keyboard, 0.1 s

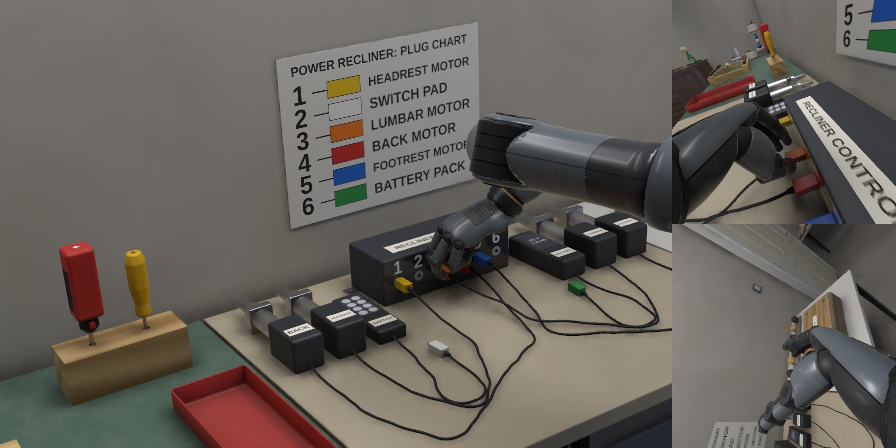R 732 371 1389, -68 -7 73, 66 37 65, 96, tips 17 -13 122, 29 106 123, 6 107 125, -18 107 121. L 143 696 1564, -26 93 26, 83 8 55, 20, tips 16 -29 123, 25 -65 125, 6 -65 124, -13 -40 66. Camera 754, -2 36 93, 100 7 0

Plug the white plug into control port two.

L> d1 r6 s16
